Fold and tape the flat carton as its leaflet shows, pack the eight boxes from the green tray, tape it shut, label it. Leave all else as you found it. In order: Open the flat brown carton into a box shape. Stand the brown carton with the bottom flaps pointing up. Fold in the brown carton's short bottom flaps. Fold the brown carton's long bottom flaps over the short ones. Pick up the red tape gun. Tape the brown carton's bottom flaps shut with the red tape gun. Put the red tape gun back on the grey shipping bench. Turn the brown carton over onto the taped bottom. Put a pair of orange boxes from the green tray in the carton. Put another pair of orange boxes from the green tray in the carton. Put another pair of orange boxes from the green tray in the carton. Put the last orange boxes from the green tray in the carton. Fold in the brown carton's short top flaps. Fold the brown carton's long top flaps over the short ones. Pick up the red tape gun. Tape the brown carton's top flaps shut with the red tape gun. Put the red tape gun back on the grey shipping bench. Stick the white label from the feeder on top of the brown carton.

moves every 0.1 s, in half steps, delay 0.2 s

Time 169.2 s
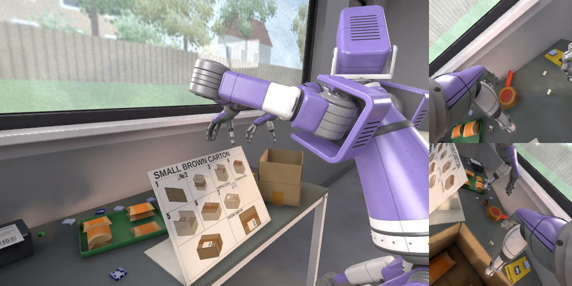C512 R556558520500600500400500498096t515488623i521602625m504606626r487607622e651502531 L510554500500600500570500429096t515512623i521395624m504394626r487393622e496496411

B510539517
B510539517
B510541518
B510541518
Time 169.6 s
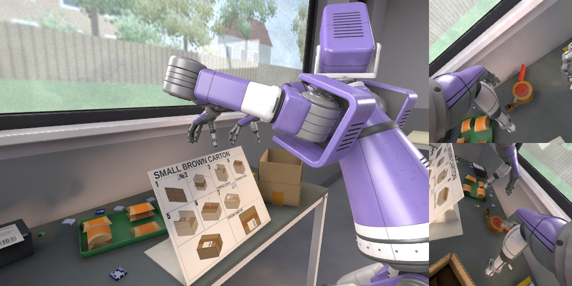C512 R535558510500600500400500493096t515488623i521602625m504606626r487607622e629502525 L491554487500600500573500432096t515512623i521395624m504394626r487393622e481496398

B510541518
B510541519
B510541518
B510541518
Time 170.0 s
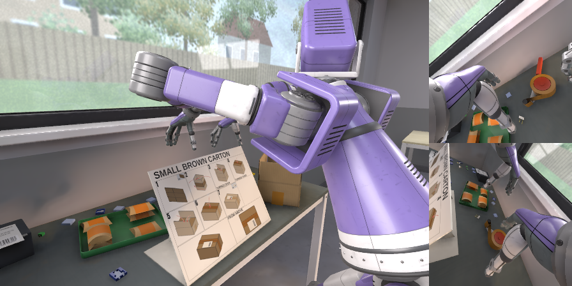C512 R514558498500600500401500488096t515488623i521602625m504606626r487607622e607502518 L470554473500600500577500436096t515512623i521395624m504394626r487393622e466496383

B510541518
B510539517
B510537516
B509536516
